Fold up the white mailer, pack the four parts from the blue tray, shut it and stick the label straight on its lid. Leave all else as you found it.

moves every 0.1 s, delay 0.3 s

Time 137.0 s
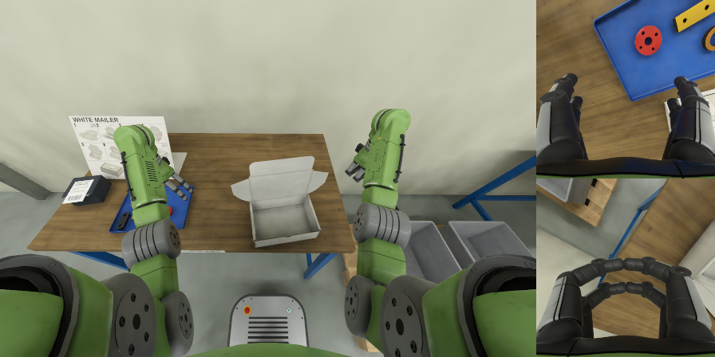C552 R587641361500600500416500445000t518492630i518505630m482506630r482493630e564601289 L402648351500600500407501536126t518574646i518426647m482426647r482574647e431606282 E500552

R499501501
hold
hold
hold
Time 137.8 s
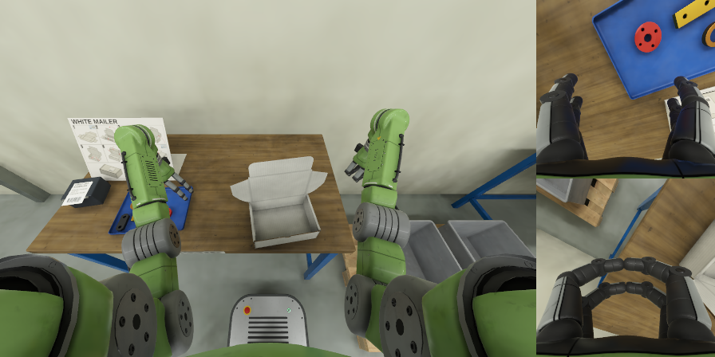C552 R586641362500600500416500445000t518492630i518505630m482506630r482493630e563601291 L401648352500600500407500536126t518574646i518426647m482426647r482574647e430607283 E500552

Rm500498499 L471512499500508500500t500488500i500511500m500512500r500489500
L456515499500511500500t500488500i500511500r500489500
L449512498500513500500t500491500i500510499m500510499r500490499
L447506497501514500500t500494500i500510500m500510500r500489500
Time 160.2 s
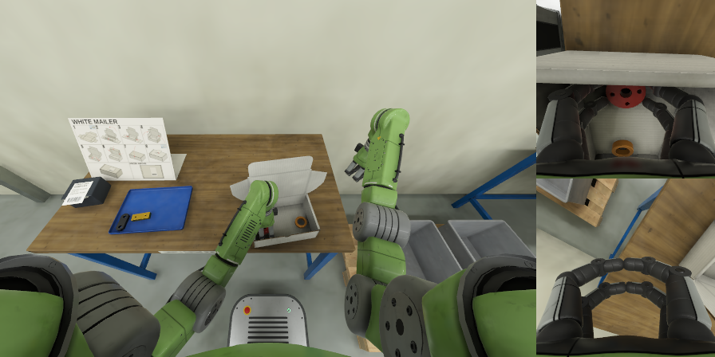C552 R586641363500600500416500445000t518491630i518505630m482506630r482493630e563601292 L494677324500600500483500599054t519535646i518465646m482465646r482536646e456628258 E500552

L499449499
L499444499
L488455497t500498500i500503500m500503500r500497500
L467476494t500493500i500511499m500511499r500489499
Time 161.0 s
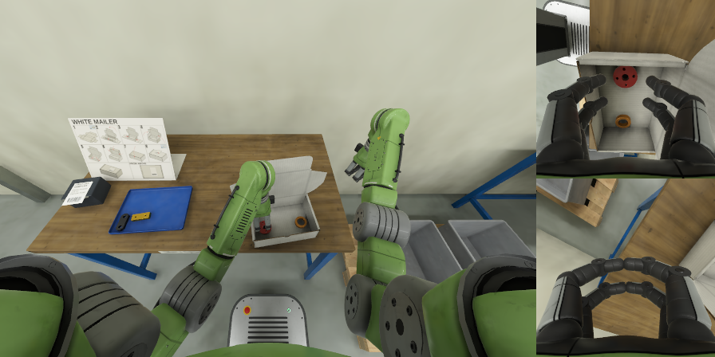C552 R586641363500600500416500445000t518492630i518505631m482506630r482493630e562601292 L488654324500600501483499599050t518534646i518468646m482467646r482533646e454616258 E500552

L444500497t500501500i500496501m500497501r500503501e493500490
Rm500499499 L445499503t500501501e496499500
L446500511
L447500518i500499500
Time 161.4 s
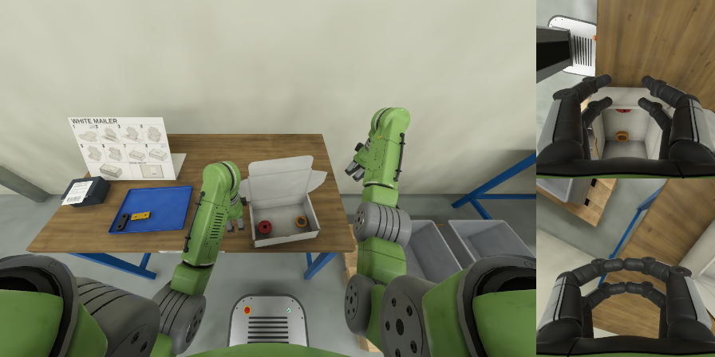C552 R586641363500600500416500445000t518492630i518505630m482506630r482493630e563600293 L463652321501600500483500599040t518529646i518473646m482473646r482527646e448615249 E500552

L447499521
Rm500498499 L447499521
L446500517
L444499511
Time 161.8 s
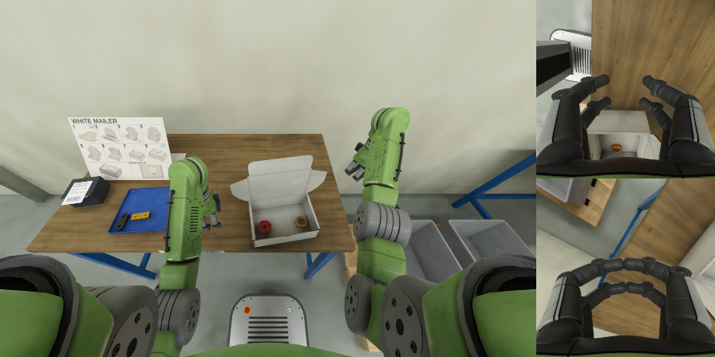C552 R586640363500600500416500445000t518492630i518505630m482507630r482493630e563600293 L444652325501600500483500599044t518530647i518470646m482471646r482529646e447615252 E500552

L443499506
L443499503501499501500
L443500502
L444500502
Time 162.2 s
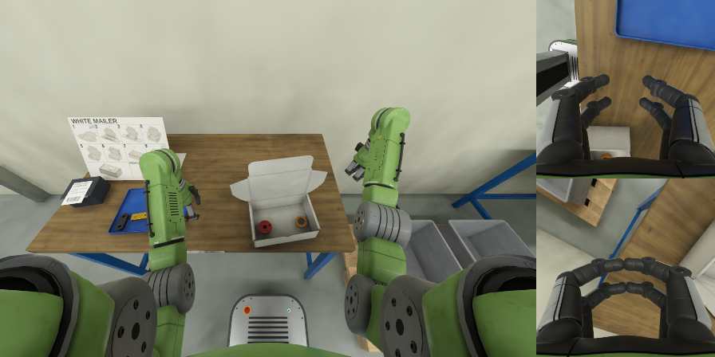C552 R586640363500600500416500445000t518492630i518505630m482507630r482493630e563600292 L423652332501600499484501599044t518530647i518470646m482471646r482529646e442612261 E500552

L443499503
L443499503
Rm500497499 L443500502
L444500502
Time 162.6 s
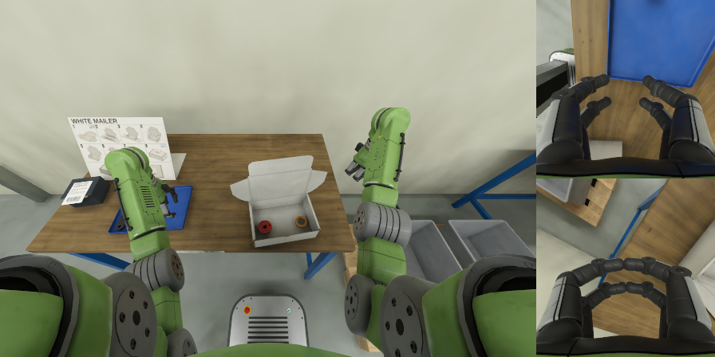C552 R586640363500600500416500445000t518492630i518505630m482507630r482493630e563600292 L400652334501600500483501598044t518530647i518470646m482471646r482529646e434611268 E500552

L444499502
L443498502
L455498502
L477499501
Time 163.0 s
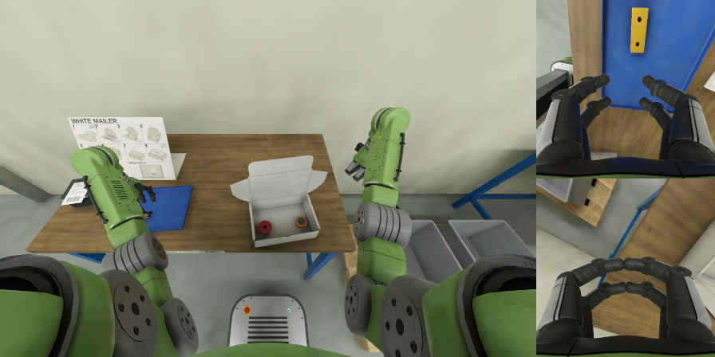C552 R586640363500600500416500445000t518492630i518505630m482506630r482493630e563600292 L377652335501600499483501598044t518530647i518470646m482471646r482529646e422608276 E500552

L494499499
hold
hold
hold
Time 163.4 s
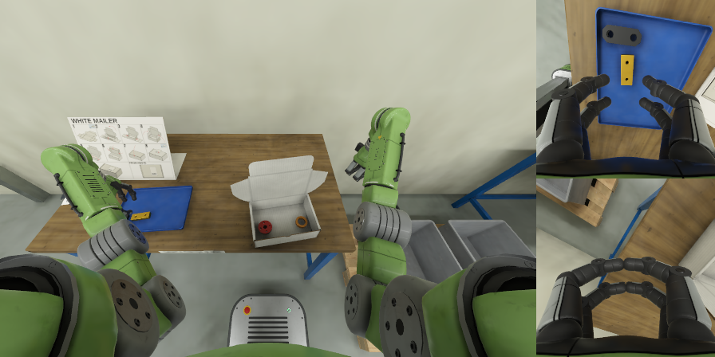C552 R586640363500600500416500445000t518492630i518505630m482506630r482493630e564600292 L360653336501600500483501598044t518530647i518470646m482471646r482529646e412604281 E500552

hold
L501500500
hold
hold
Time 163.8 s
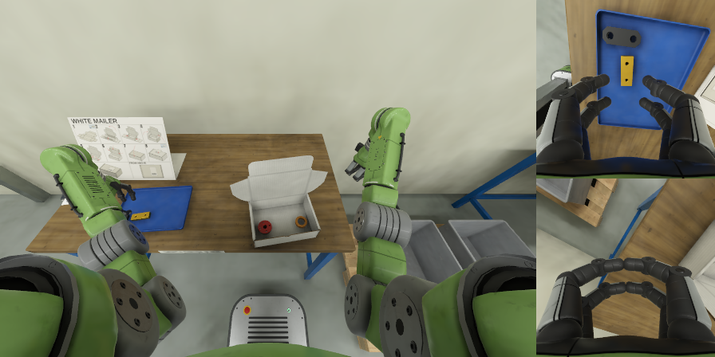C552 R586640363500600500416500445000t518492630i518505630m482506630r482493630e563600292 L360652336500600500483500598044t518530647i518470646m482471646r482529646e411604281 E500552

hold
L502522499
Re500499501 L502545499e503520498
L502553498
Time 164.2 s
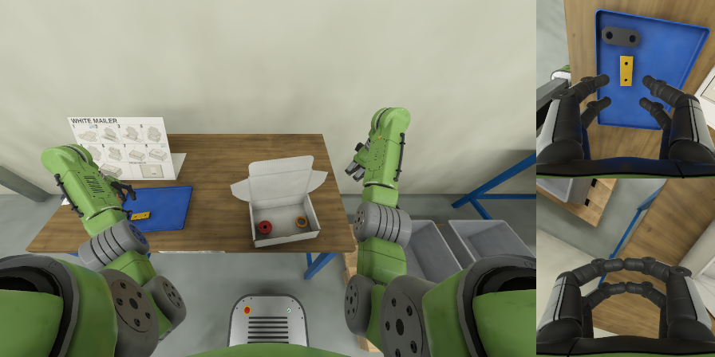C552 R586640363500600500416500445000t518492630i518505630m482506630r482493630e563600292 L360652337500600500483500598044t518530647i518470646m482471646r482529646e412604281 E500552

L500543499
L500530499
L501519499
L501508499
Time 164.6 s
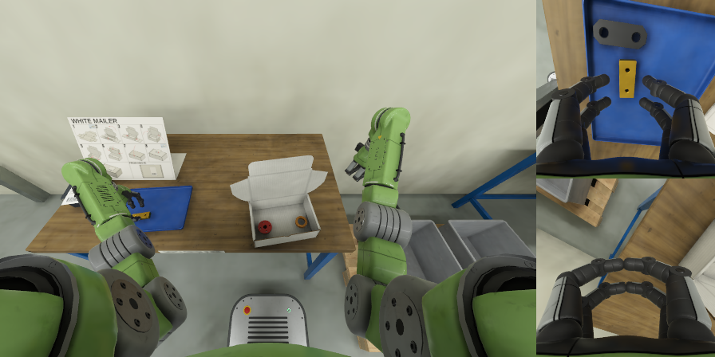C552 R586640363500600500416500445000t518492630i518505630m482506630r482493630e563600292 L360668337501600500483501598044t518530647i518470646m482471646r482529646e413610280 E500552

hold
hold
L501500499t500496499i500502500m500502500r500498500
Lt500491499i500508500m500508500r500492500
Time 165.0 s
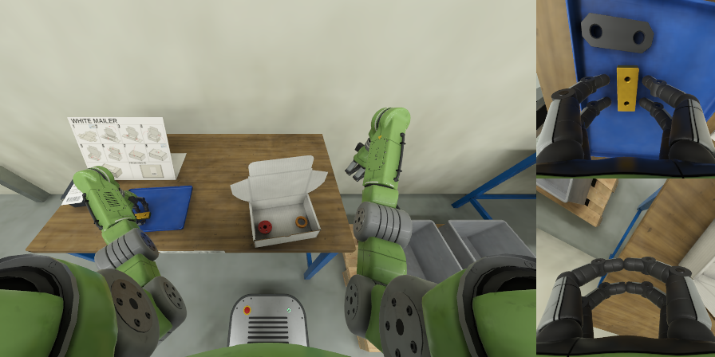C552 R586640363500600500416500445000t518492630i518505630m482506630r482493630e563600292 L360675337500600500483500598044t518530647i518470646m482471646r482529646e413614280 E500552

Rm500498499 Lt500488500i500512500m500511500r500489500
Lt500498500i500502500m500501500r500499500
Lt500494498i500510497m500510497r500490497
Lt500484493i500524490m500523490r500476490
Lt500471486i500539479m500539479r500460479
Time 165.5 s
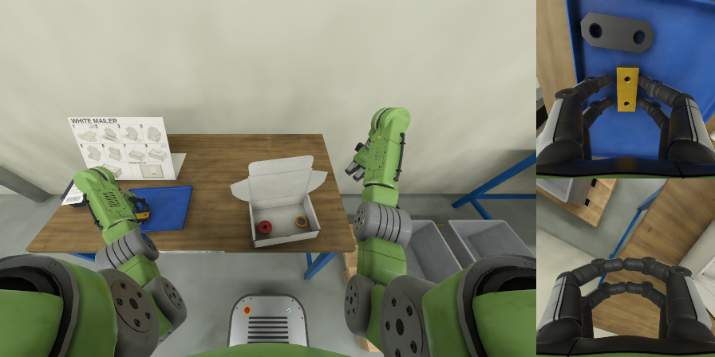C552 R586640363500600500416500445000t518492630i518505630m482506630r482493630e563600292 L360676337500600500483500598027t518521647i518478647m482478646r482522647e413614280 E500552

Lm500537480
L500497499i500537480
L500488499m500537480
L500478499
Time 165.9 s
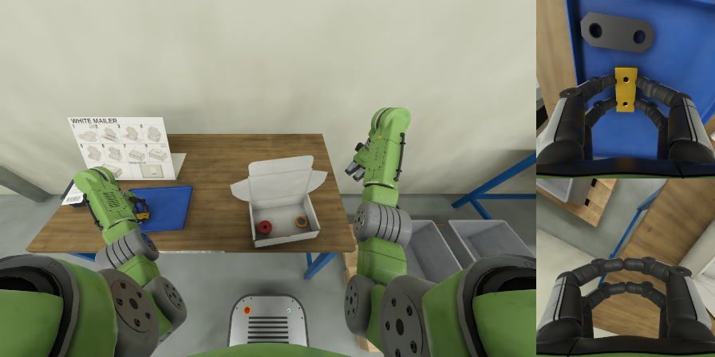C552 R586640363500600500416500445000t518492630i518505630m482506630r482493630e563600292 L361676337500600500483500598022t518519645i518481645m482481645r482519645e413614280 E500552

L501466499
L501457498
L501452499
L501455499
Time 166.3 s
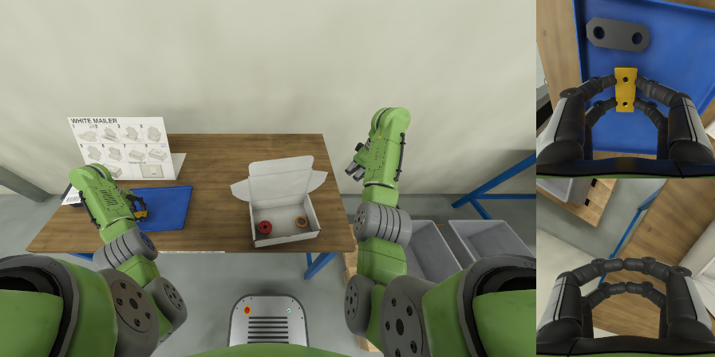C552 R586640363500600500416500445000t518492630i518505630m482506630r482493630e563600292 L360669336500600500483500599021t518518645i518481645m482481645r482519645e413612280 E500552

L501471499
hold
hold
hold
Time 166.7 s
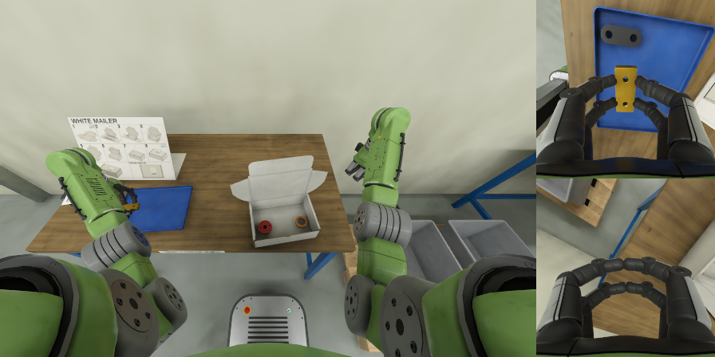C552 R586640363500600500416500445000t518492630i518505630m482506630r482493630e563600292 L360652337500600501483499598021t518518645i518481645m482481645r482519645e412604281 E500552

L523498497500494500500
L546498495500488500500
L559498494500484500500
L559498494500484500500
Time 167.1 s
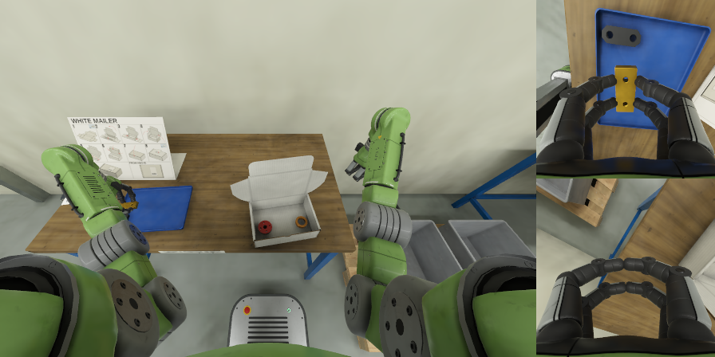C552 R586640363500600500416500445000t518492630i518505630m482506630r482493630e564600292 L363652336500600500480500598021t518518645i518481645m482481645r482519645e414605280 E500552

L558499494499484500500
L557500494499484499500
L557499494499484499500
L557499494500484499500
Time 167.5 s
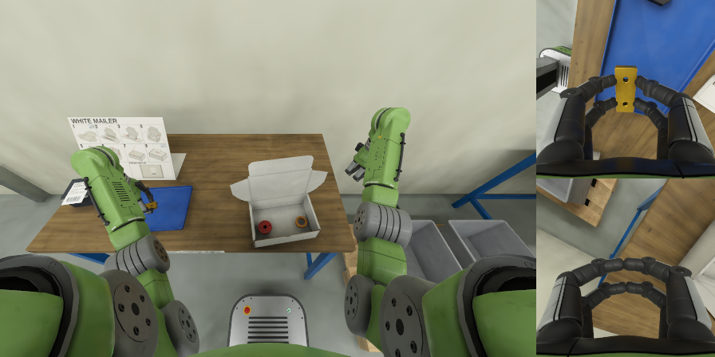C552 R586640363500600500416500445000t518492630i518505630m482506630r482493630e563600292 L386652334499600501459499591021t518518645i518481645m482481645r482519645e428611272 E500552

L557499494500484499500
L558500493500484498500
L558499493499484499500
L557499492499484499500
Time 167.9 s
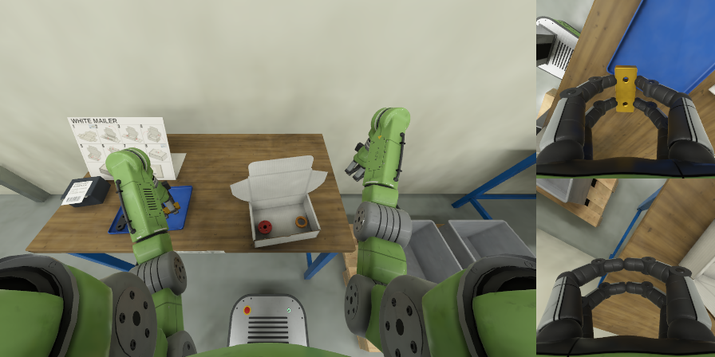C552 R586640363500600500416500445000t518492630i518505630m482506630r482493630e563600292 L406652332499600501442499582021t518518645i518481645m482481645r482519645e436613266 E500552

L556499489499484499500e514500483
L555500484500484499500
L553499479500484499500
L551500475500484499500
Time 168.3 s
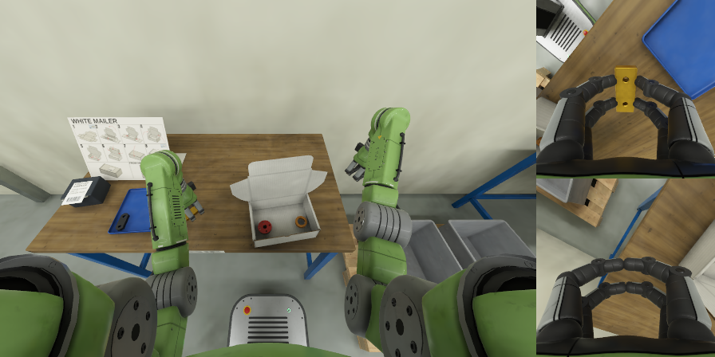C552 R586641363500600500416500445000t518492630i518505630m482506630r482493630e563600292 L429652330499600500425499567021t518518645i518481645m482481645r482519645e443616260 E500552

L552500476500484499500
L553500480499484499500
L555499488499484498500
L556499495499484498500
